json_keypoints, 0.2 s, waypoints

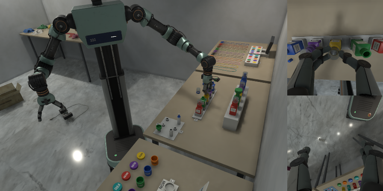R 410 -386 222, 0 0 -100, -21 98 0, 126, tips 0 -75 146, 12 74 147, -12 74 147. L 354 636 109, -3 6 -100, 64 -76 -7, 18, tips 0 16 145, 12 -19 146, -12 -19 146. Base. Camera 1419 -7 897, -82 14 -55, 23 97 -9
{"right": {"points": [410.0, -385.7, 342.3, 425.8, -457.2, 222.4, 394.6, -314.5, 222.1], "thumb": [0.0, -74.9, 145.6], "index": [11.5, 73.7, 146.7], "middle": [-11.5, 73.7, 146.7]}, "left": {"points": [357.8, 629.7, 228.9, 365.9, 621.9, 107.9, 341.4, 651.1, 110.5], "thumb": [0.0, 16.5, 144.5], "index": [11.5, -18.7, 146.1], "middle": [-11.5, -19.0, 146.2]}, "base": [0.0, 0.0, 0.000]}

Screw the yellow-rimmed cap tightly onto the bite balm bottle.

{"right": {"points": [410.0, -385.6, 342.3, 425.8, -457.1, 222.4, 394.7, -314.4, 222.2], "index": [11.5, 73.6, 146.8], "middle": [-11.5, 73.6, 146.8]}, "left": {"points": [352.5, 627.3, 228.7, 354.9, 623.7, 108.2, 349.9, 646.9, 109.8], "thumb": [0.0, -2.6, 135.6], "index": [11.5, -3.6, 140.4], "middle": [-11.5, -3.4, 140.5]}, "base": [0.1, 0.2, 0.000]}
